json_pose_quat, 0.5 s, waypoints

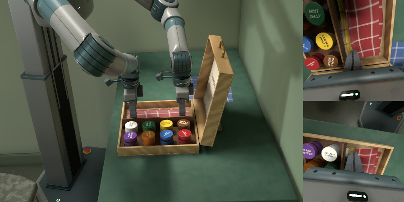R 377 -238 830, 0 0 -100, -23 97 0, 3. L 568 -195 830, 0 0 -100, -23 97 0, 3. Base. Camera 811 -1515 1751, -23 82 -52, 97 24 -5
{"right": {"position": [0.377, -0.238, 0.830], "rotation": [0.001, -0.114, 0.993, 0.000], "gripper": 0.003}, "left": {"position": [0.568, -0.195, 0.830], "rotation": [0.001, -0.114, 0.994, 0.001], "gripper": 0.003}, "base": [0.000, 0.000, 0.000]}

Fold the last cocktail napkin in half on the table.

{"right": {"position": [0.378, -0.244, 0.831], "rotation": [0.000, -0.114, 0.993, 0.001], "gripper": 0.015}, "left": {"position": [0.569, -0.201, 0.831], "gripper": 0.015}}
